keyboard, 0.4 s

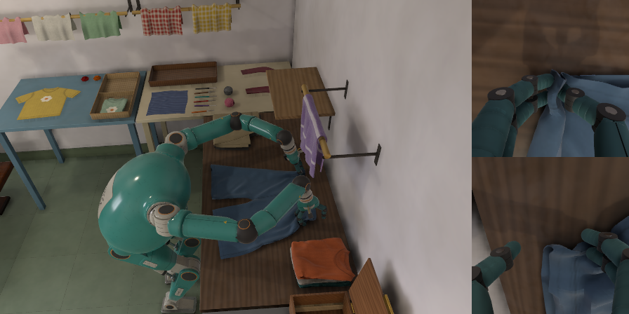R 275 1360 1090, 29 96 2, -96 29 -6, 74, tips 0 -44 145, 12 44 146, -12 50 144. L 255 1362 1396, 37 93 1, 5 -1 -100, 1, tips 0 14 145, 12 -4 146, -12 -4 146. Base. Camera 2170, -3 67 74, 100 5 0

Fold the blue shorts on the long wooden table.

R> d7 r4 l2 middle 0 -6 2 L> x1
